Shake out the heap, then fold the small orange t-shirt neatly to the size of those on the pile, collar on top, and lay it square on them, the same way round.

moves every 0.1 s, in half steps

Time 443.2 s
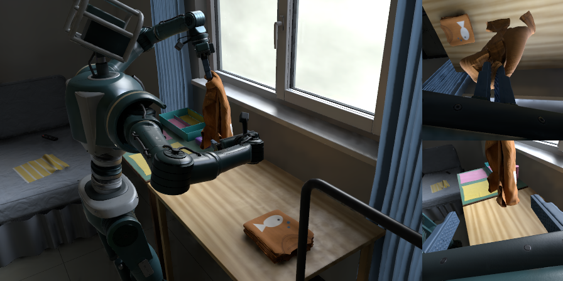C525 R505633537478524595596491525110e468602431 L490600608519597483491519598007e424570660

R503502491507516515500 L504474506499500497500
R505502491506512513500 L502478505
R503502492504510508500 L503482503498500499500
R501502496502506505500
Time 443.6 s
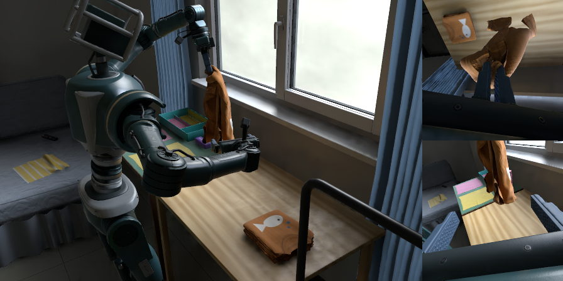C525 R506634535485518597599499515110e464602430 L491595609520596482491520598007e423569659

hold
hold
L499500502
hold
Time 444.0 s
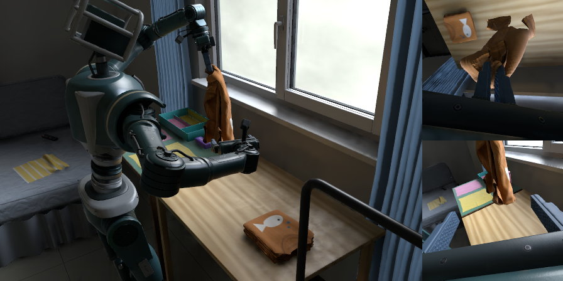C525 R506634535486517598599500514110e464602429 L491595609520596482491520598007e423569659

hold
L504518501
L527610514
L541676523e510582531
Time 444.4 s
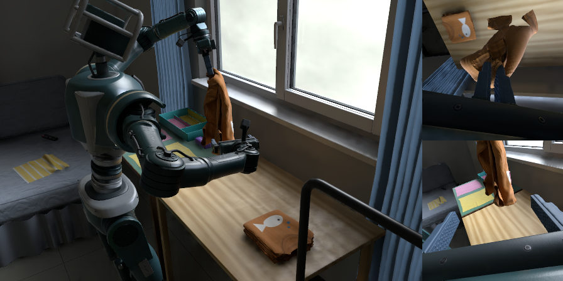C525 R505634535486517597599500514110e464602429 L493603610521596482491520598007e424573661

L510548508e499518508
L475384487e487444483
L489456490e495482496
L522612510e509554518
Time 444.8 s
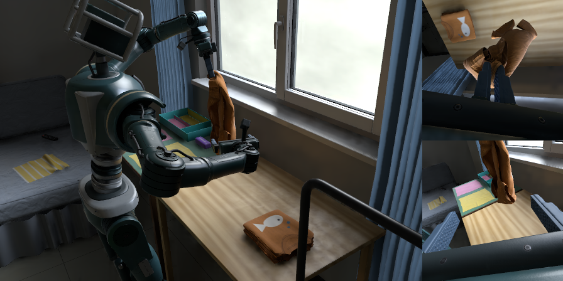C525 R505633534486517598599500514110e464602430 L493603610521596482492520598007e424573661

L511546510499500502500e502520507
L477390492e489448483
L487454489e495480496
L519612507e509554518
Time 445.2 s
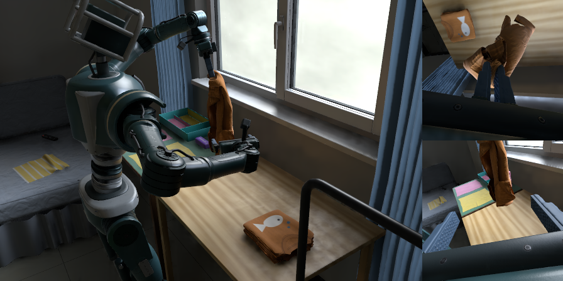C525 R505633534486517598599500515110e464602430 L493603610522596482492520598007e424573661

L513548511e504522508
L475374491e488440479
L460346475
L474434482
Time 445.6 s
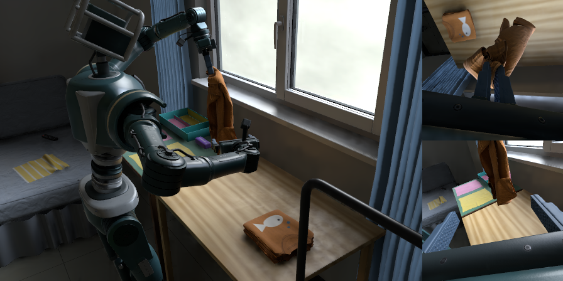C525 R505634535486517597599500515110e464602430 L491595609521596482492520598007e423569660

hold
hold
hold
L498498495
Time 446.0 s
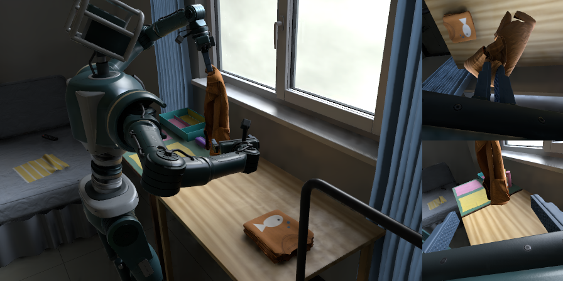C525 R506634535486517597599500514110e464602430 L491595610521596482492520598007e423569659

hold
hold
hold
hold
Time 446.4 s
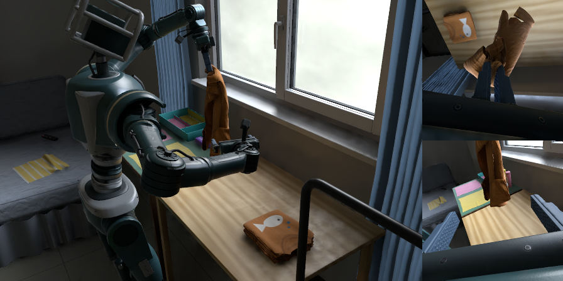C525 R506634535486517597599500514110e464602429 L491595609521596482492520598007e423569659

hold
hold
hold
hold
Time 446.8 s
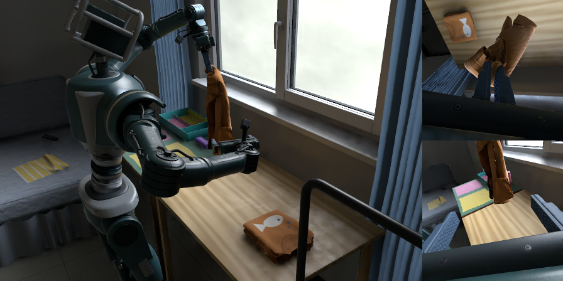C525 R506634535486517597599500514110e464602429 L491595609521596482492520598007e423569659

hold
hold
hold
hold
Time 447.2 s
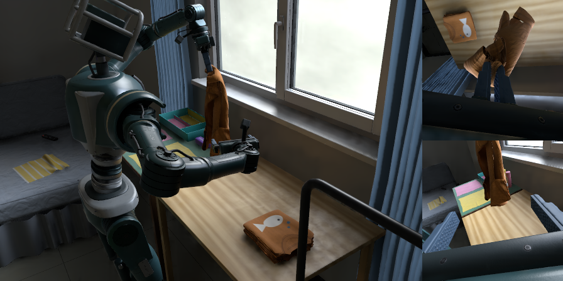C525 R506634535486517597599500514110e464602429 L491595609521596482492520598007e423569659

hold
hold
hold
hold
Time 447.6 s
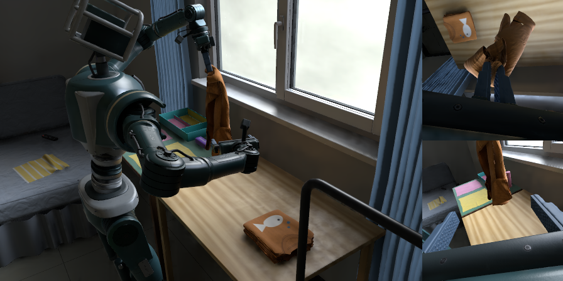C525 R506634535486517597599500514110e464602429 L491595609521596482492520598007e423569659

hold
hold
hold
hold
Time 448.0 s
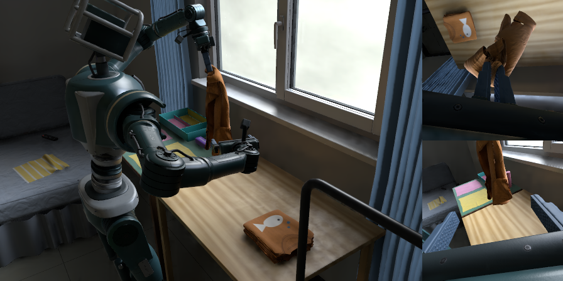C525 R506634535486517597599500514110e464602429 L491595609521596482492520598007e423569659

hold
hold
hold
hold
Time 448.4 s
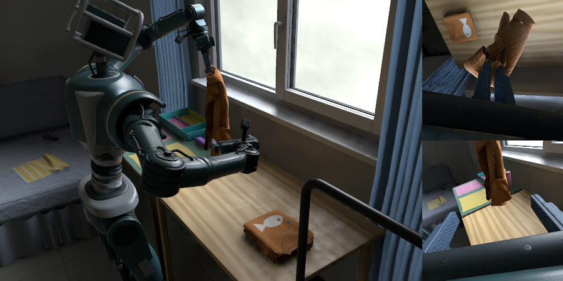C525 R506634535486517597599500514110e464602429 L491595609521596482492520598007e423569659

hold
hold
hold
hold
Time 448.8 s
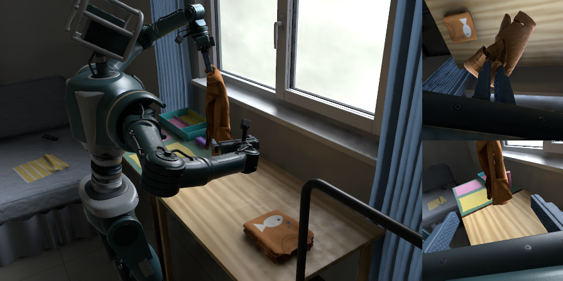C525 R506634535486517597599500514110e464602429 L491595609521596482492520598007e423569659

R499504502502500501460 L499498497498496499500
R499508502504500499460 L497494497497492501500
R501512504506498500460 L497492497497488503500
R501514504508498501460 L499492496497486503500
